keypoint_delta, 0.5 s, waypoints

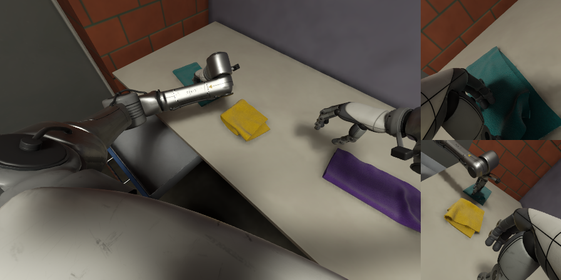R 358 444 301, -8 99 13, -53 -15 83, 45, tips 14 20 134, 25 81 135, 6 81 135, -12 82 131. L -20 581 635, -1 100 1, 56 1 -83, 55, tips 13 -15 134, 25 -87 136, 7 -87 135, -12 -87 131. Base. Head 22 58. Camera 1431, 0 85 53, 100 0 0

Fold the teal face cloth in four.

R500500500503501496498499504t500500500i500500500m500500500r500500500 L500512500503500497498499504t500500500i500500500m500500500r500500500
